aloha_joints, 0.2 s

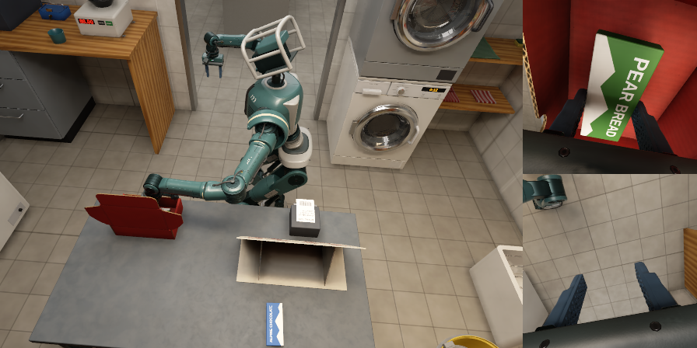R joints 82 75 -64 116 -83 108 -48, 374 -351 163, 0 0 -100, 100 -1 0, 60. L joints 79 74 -82 80 -94 71 6, 508 511 45, 26 0 -97, -1 100 0, 54. Torso joints 287. Base. Camera 47 1219 1194, 1 -64 -76, -100 -7 4
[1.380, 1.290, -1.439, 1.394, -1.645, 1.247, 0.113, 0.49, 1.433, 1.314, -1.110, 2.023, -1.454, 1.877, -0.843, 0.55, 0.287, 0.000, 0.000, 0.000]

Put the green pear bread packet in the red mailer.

[1.371, 1.288, -1.443, 1.394, -1.647, 1.237, 0.115, 0.37, 1.433, 1.311, -1.111, 2.021, -1.455, 1.879, -0.842, 0.55, 0.287, 0.000, 0.000, 0.000]
